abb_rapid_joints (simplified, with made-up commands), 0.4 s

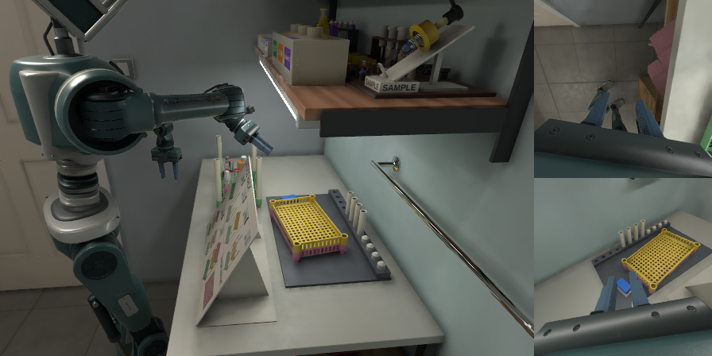R joints 87 -2 -110 68 50 -103 -56, 580 -82 235, 49 -66 -57, -79 -61 3, 22. L joints 32 62 -64 118 -125 78 98, 331 270 62, 0 0 -100, 70 -71 0, 46. Torso joints 501. Base. Camera -89 -990 670, 53 73 -44, 81 -59 0
T_ROB_R: MoveAbsJ [87.1,-1.5,-110.2,67.9,49.9,-103.0,-56.1], v10, fine, tool0;
T_ROB_R: g_MoveTo 22.4;
T_ROB_L: MoveAbsJ [31.9,61.8,-64.0,117.6,-125.0,78.2,98.1], v10, fine, tool0;
T_ROB_L: g_MoveTo 45.7;
Set_torso [500.8];
Set_base [0.0,0.0,0.0];

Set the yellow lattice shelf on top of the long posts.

T_ROB_R: MoveAbsJ [83.1,-1.5,-105.6,42.1,55.4,-94.0,-72.7], v300, fine, tool0;
Set_base [0.1,0.1,0.0];
